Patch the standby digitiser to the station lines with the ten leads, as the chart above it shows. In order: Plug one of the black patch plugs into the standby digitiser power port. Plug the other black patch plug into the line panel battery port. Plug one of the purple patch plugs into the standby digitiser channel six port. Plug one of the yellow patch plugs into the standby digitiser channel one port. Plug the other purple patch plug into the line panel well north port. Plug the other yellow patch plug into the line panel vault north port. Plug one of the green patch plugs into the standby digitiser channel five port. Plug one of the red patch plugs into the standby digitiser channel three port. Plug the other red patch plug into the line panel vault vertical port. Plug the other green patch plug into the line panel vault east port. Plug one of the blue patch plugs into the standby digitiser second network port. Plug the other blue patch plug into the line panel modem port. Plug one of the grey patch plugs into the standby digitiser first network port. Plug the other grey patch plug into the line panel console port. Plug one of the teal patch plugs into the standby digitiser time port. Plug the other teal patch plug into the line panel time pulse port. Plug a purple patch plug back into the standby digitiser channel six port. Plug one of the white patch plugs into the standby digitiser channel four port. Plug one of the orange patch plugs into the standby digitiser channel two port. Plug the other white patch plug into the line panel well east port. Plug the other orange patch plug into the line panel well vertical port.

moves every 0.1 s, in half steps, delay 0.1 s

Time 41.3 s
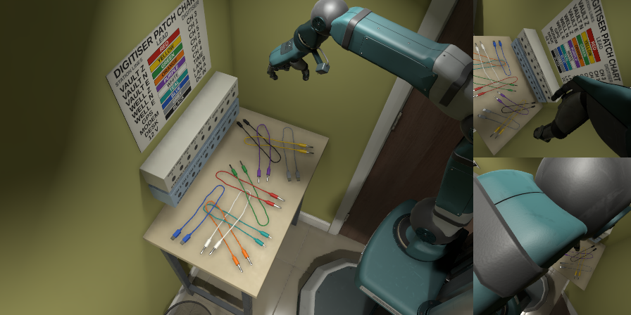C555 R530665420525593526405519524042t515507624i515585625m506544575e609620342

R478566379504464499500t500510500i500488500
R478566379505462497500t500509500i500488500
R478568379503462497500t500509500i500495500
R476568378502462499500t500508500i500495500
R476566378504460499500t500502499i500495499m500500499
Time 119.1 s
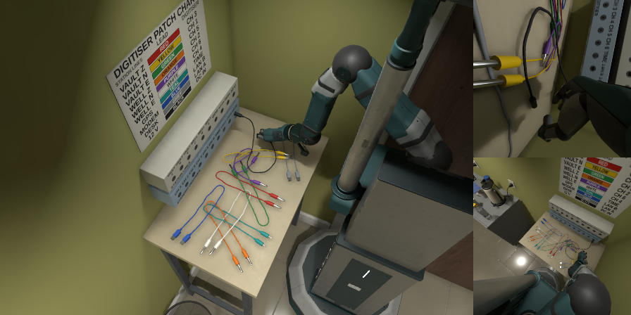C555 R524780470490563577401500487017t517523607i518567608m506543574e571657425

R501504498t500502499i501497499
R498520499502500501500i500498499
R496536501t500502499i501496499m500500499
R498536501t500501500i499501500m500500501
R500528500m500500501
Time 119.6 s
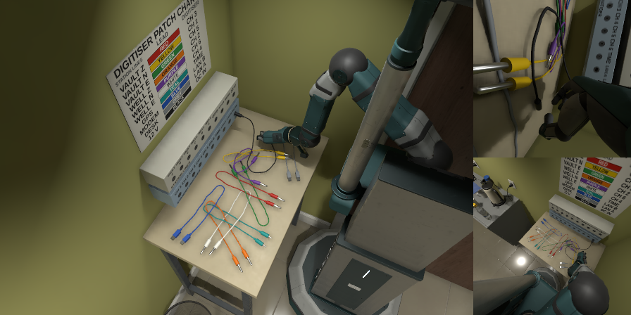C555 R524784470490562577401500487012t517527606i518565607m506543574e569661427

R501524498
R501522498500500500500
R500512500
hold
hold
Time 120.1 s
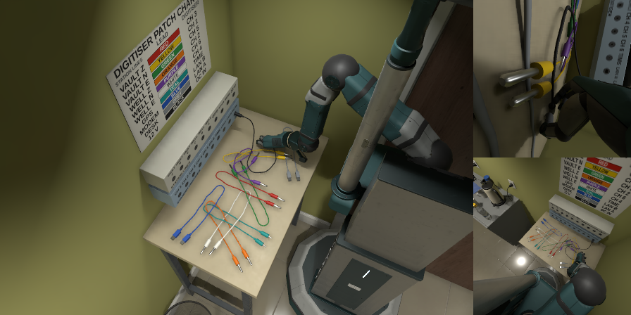C555 R524790470490562577401500487012t517527606i517566607m506543575e566667429

Rt500505500i500496500
hold
Ri500496500
Ri500495500
Rt500501500
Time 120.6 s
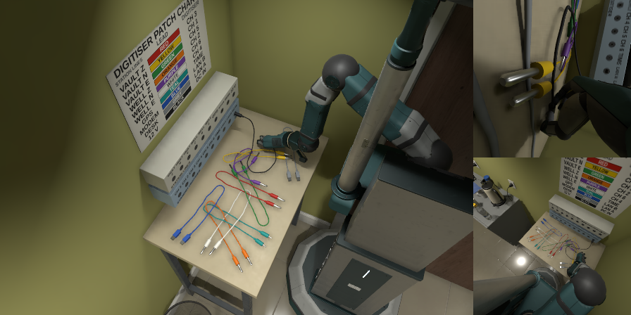C555 R524790470489562577401500487006t517532606i518563607m506543574e566667429

Rt500501500i500495500
Rt500498500i500499500
Rt501502498i501497498m500500499
Rt501505497i501495496m500500497
Rt501508496i501493496
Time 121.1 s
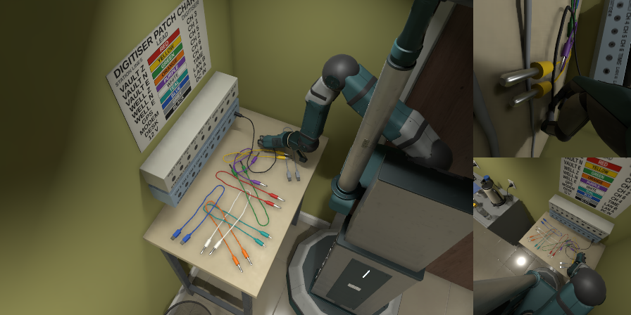C555 R524790470489562577401500487004t518532606i518559607m506543574e566667429

Rt500506498m500500497
Rt500507498i501492497m500500497
Rm500500497
Ri502491496m500500497
Rt501508497m500500497
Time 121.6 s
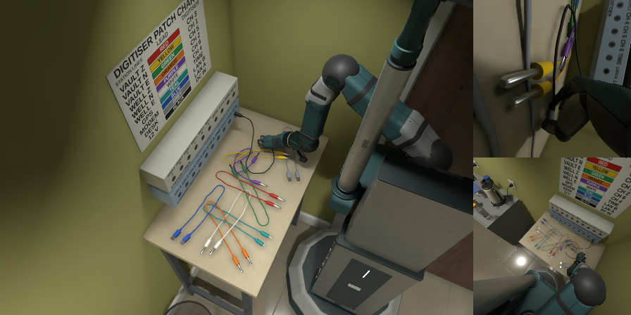C555 R524790470489562577401500487002t518534606i518559608m506543569e566667429

Rt501511495i502488493m500500497
Rt502516492i503484490m500500497
Rm500500497
Rt502517491i504483489m500501498
Rm500501498
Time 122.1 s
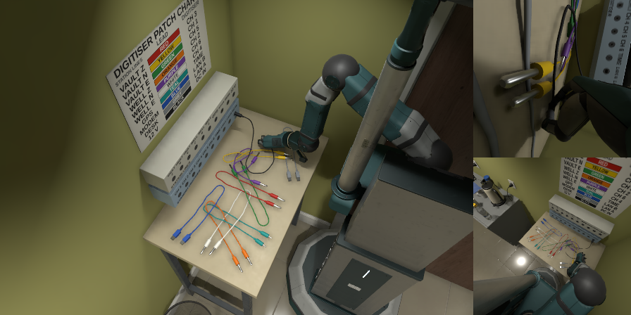C555 R524790470489562577401500487002t518534606i518558608m506543564e566667429

hold
hold
R500478500495500497500
R500448500491502494500
R502412499488502489500
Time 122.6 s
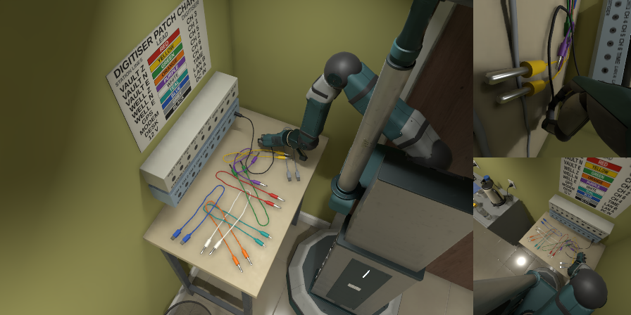C555 R524785470491565576401502487002t518534606i518558608m506544563e569660427

R506388493488500482500
R512376487496488474500
R522376479510474468500
R530382471527458461500
R532394465538444456500
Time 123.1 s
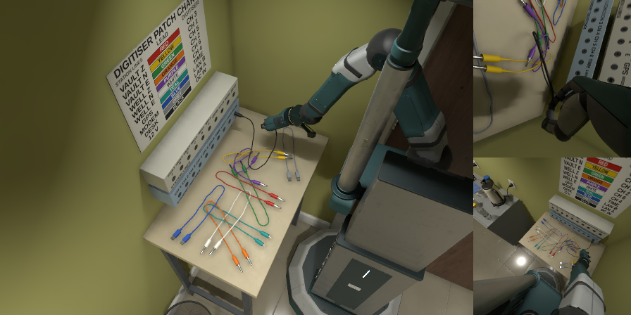C555 R527756466496564576406524475002t518534606i518558608m506544563e586637413

R520406470543436453500
R503418480545434456500
R467438500540438459500
R433456520532446465500
R410476535524458473500
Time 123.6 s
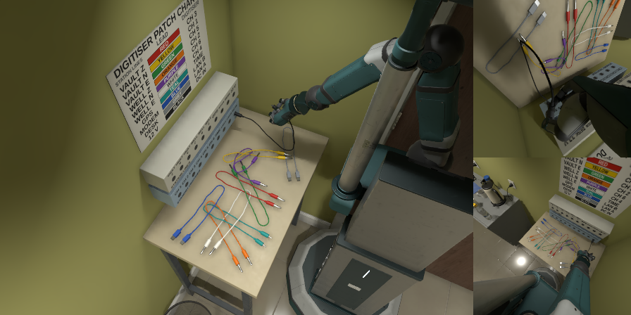C555 R522732463464537586454573449002t518534606i518558608m506544563e601625398

R405490541513472481500
R411500541507484489500
R422504538505490495500
R443506527
R462504517
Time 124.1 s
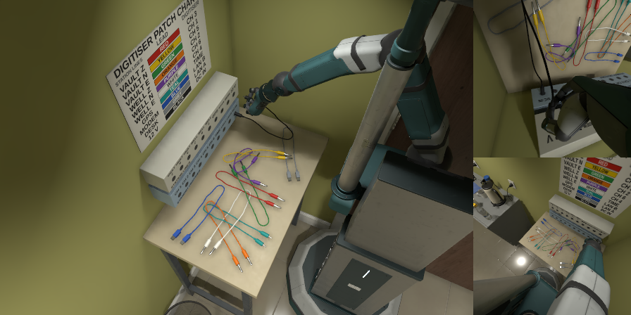C555 R501731472455535582470581449002t518534606i518558608m506544563e589632405

R482502508500500500500
R496500501
hold
hold
hold
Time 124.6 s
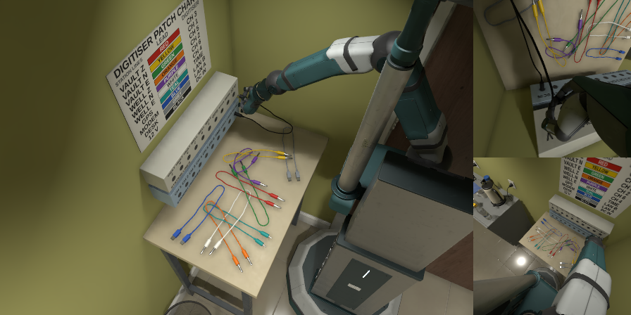C555 R497732474455535582470581449002t518534606i518558608m506544563e586634407

hold
hold
hold
Rt501516492i504483488m500501500
hold
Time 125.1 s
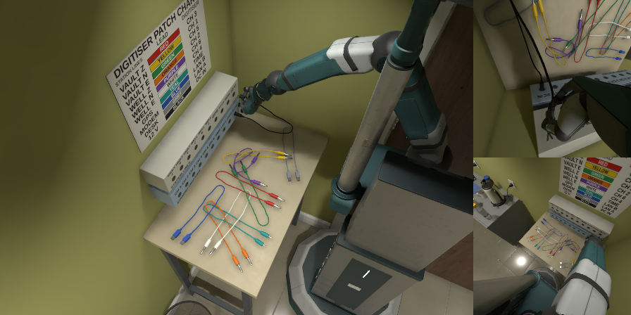C555 R497732474454535582470581449002t518534606i518558608m506544563e586634407

hold
hold
hold
hold
R493500504505490495500
R483500508509484490500
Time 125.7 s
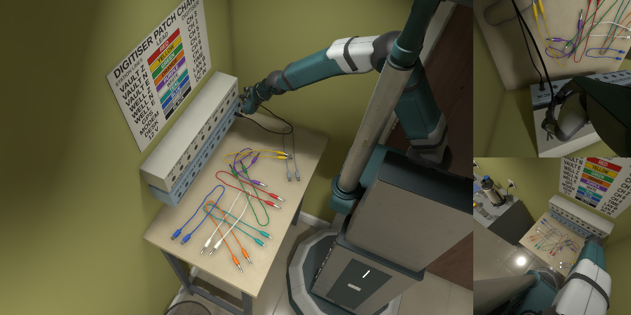C555 R497732474454535582471581449003t518534606i518558608m506545563e585635408

R483500508506488491500
R488500505
R493500504
R493498504
hold
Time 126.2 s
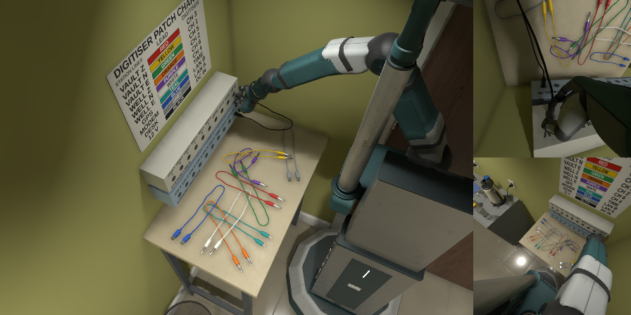C555 R494732476450534579479584450003t518534606i518558608m506545563e583636409

hold
R498500501
hold
hold
hold
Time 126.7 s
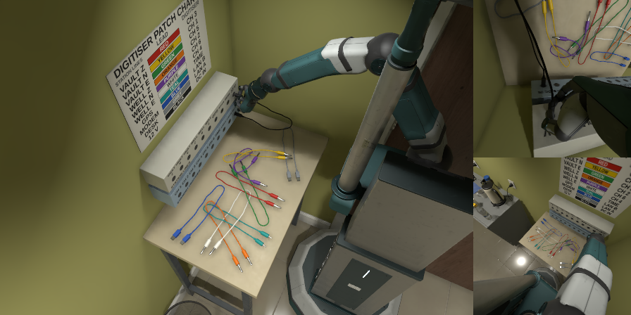C555 R493732476450534579479584450003t518534606i518558608m506545563e583637409

hold
hold
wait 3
R495498503
R486498507
R479498509
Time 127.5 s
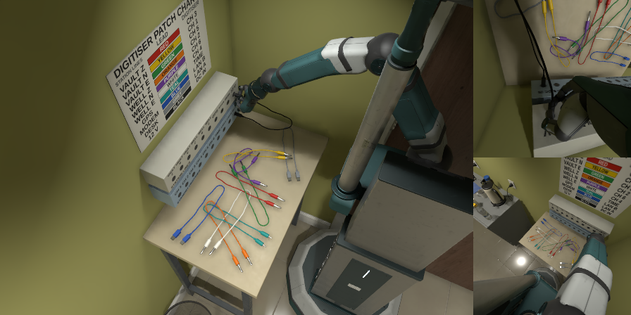C555 R493732476450534579479584450003t518534606i518558608m506545563e582637409

R481500510
hold
hold
hold
hold
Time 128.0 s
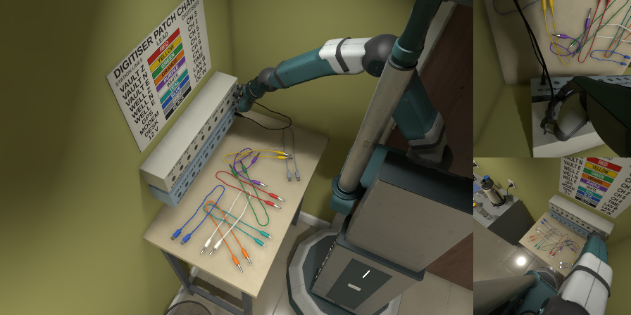C555 R491732477450534579479584450003t520534606i518558607m506545563e581638410

R498498501t499510495i502489494
R502500499t500502499i501498499
R503500497t500498500i500502500
R503498497500500500500t500496500i499504500
R506496491t500494500i499507500m500499502
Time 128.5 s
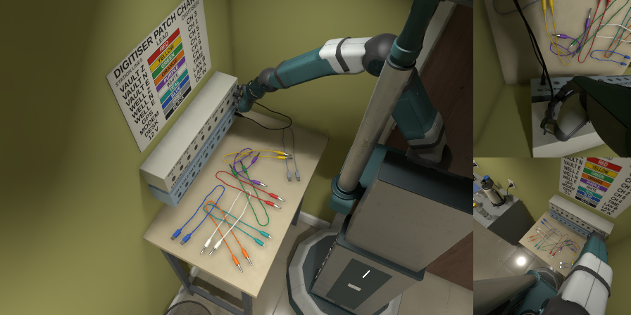C555 R491732476449534579479584450005t520532607i518559608m506545563e582637409

R513494483t499495500i499506500m500499505
R522488471500498500500t498498500m500498507
R533484461500496500500m500499507
R538484456t499501500m500500506
R535486460500498500500
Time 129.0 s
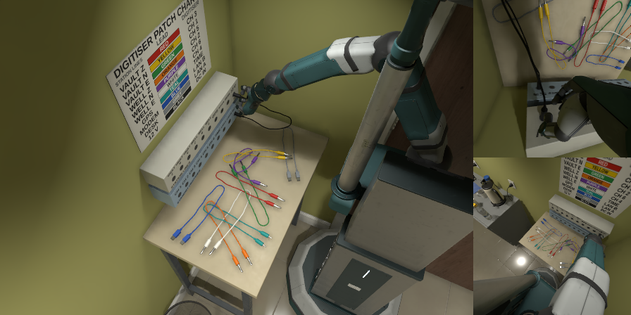C555 R497729469448534578480584450012t518528607i517566608m506543571e589631404

R521492474500498500500
Rm500500501
R500500500m500500501
hold
hold
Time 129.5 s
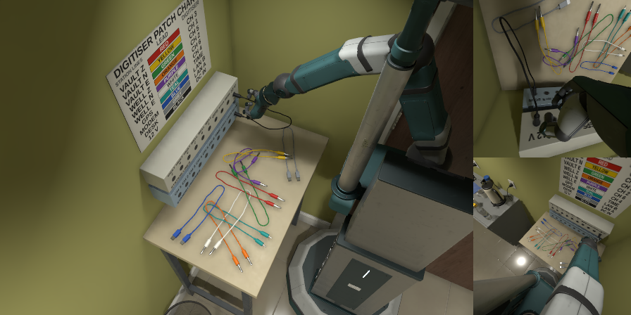C555 R501728464447534578480584450012t518528607i517566608m506544574e591630402

hold
R516482494498502499500t500499500i500501500
R534466488496506501500
R558464490486522507500
R577476499474544512500
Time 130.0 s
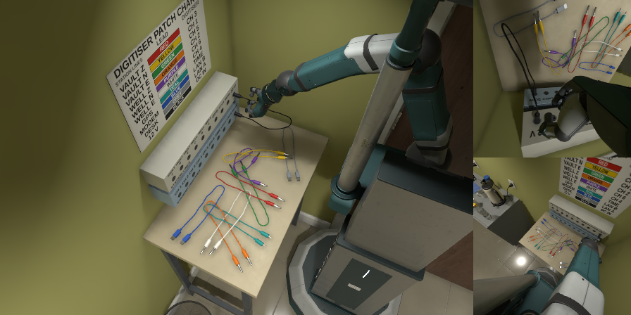C555 R505724463448535578479583449013t518527607i517567608m506544574e596627399

R580512519462566519500
R573544538456582526500
R564566550454590527500
R558576554453592529500
R556580556457592530500
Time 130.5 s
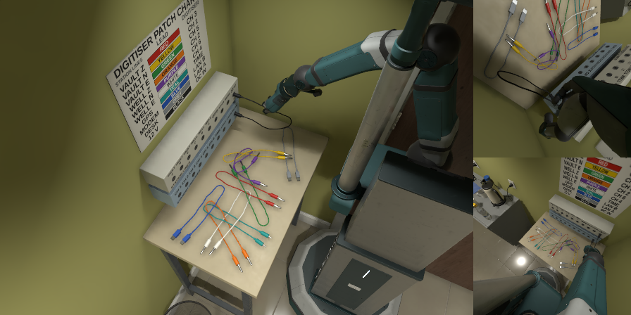C555 R526731469492559581431555453013t518527607i517567608m506544574e601626401

R554578553459590531500
R543560540469572525500
R530540526481548518500
R515520512492524508500
R505506505498508501500
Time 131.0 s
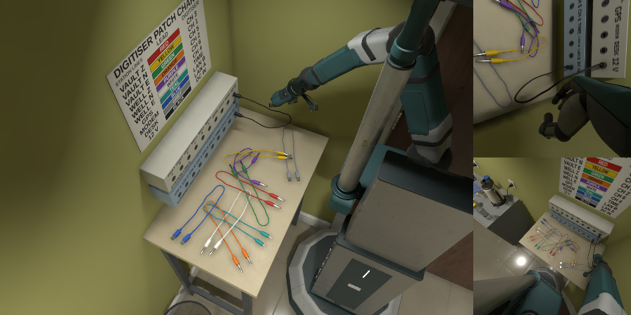C555 R539750480524584550403526502013t518527607i517567608m506544574e596632413

R501500502
hold
hold
hold
R500500500500500500500
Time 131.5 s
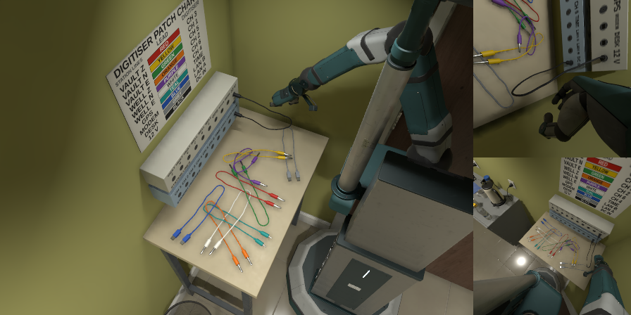C555 R540751481525585547403525505013t518527607i517567608m506544574e596632414

hold
hold
B497500500
B489500500
B479500500
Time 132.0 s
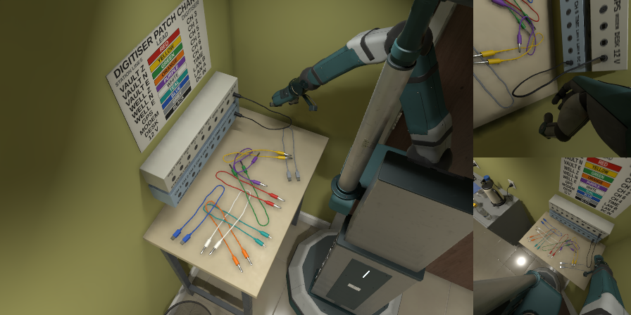C555 R540751480525585547403525505013t518527607i517567608m506544574e595632414

B470500500
B461500500
B453500501
B447500501
B442500500
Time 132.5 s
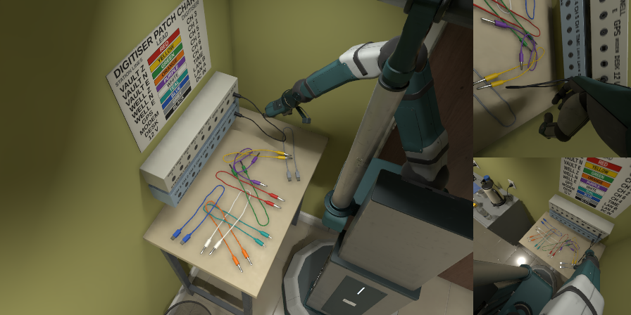C555 R531751465525585547403525505013t518527607i517567608m506544574e587632398

B437500500
B434500500
B432500500
B433500500
B435500500
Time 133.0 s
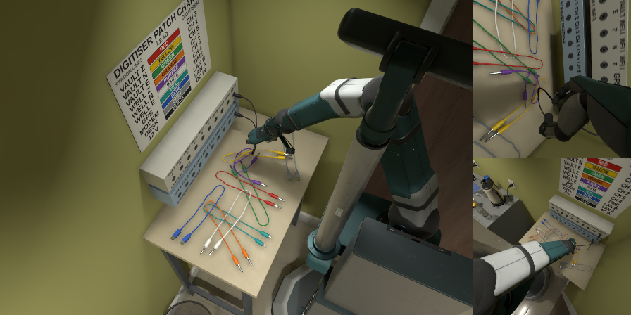C555 R515751433525584548403525505013t518527607i517567608m506544574e570632367

B438500500
B442500501
B448500501
B456500500
B463500500
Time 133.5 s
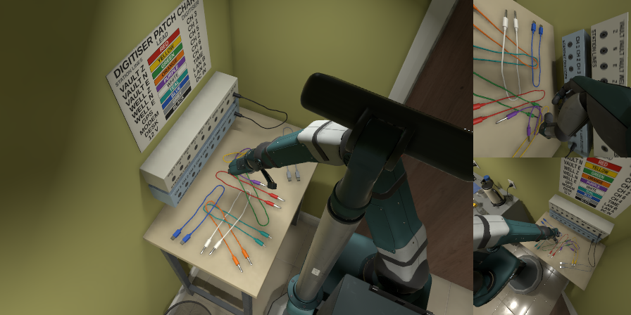C555 R499751404525584548403525505013t518527607i517567608m506544574e555632338

B472500500
B481500500
B491500500
hold
hold
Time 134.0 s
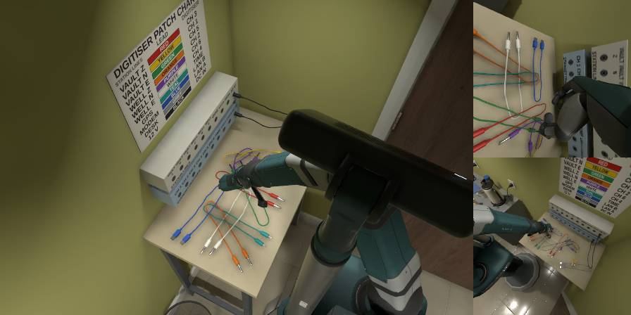C555 R493751392525584548403525505013t518527607i517567608m506544574e548632325

hold
hold
hold
hold
hold
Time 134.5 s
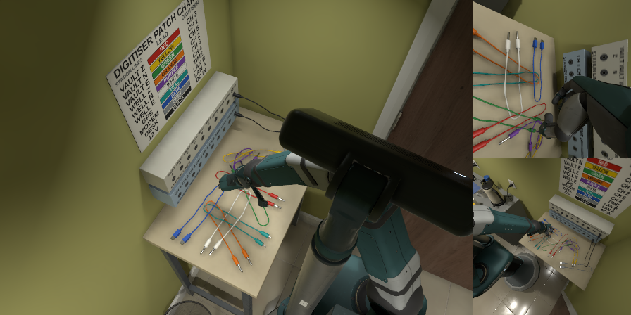C555 R493751392524584548403525505013t518527607i517567608m506544574e548632326

hold
hold
hold
hold
hold
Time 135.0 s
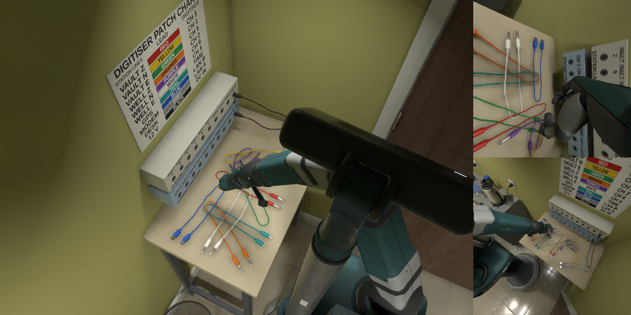C555 R493751392524585548403525505013t518527607i517567608m506544574e548632326

hold
R503500505
R508506525502504501500
R516512550503510503500
R528522584505516505500
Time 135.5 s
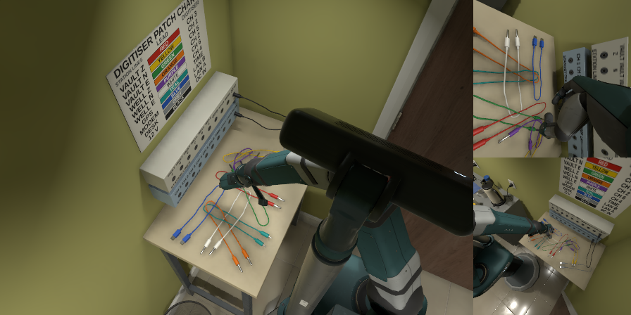C555 R493751394525584548403525506013t518527607i517567608m506544574e548633327

R535528612509520506500
R539532622511520507500
R541536620513520507500
R539544613514518508500
R535552604518514509500
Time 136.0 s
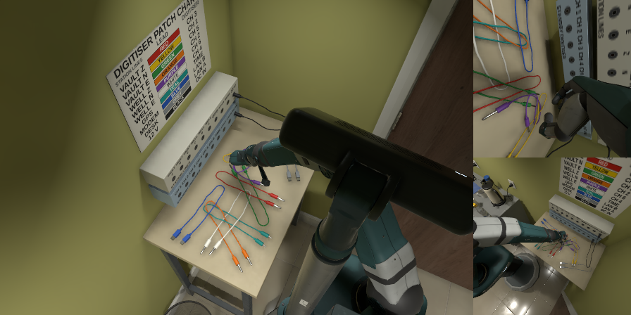C555 R502759423529582549405518525013t518527607i517567608m506544574e547643343

R528568582522510512500
R521578555524508512500
R513570530522504510500
R504550509516500508500
R502528501511500505500
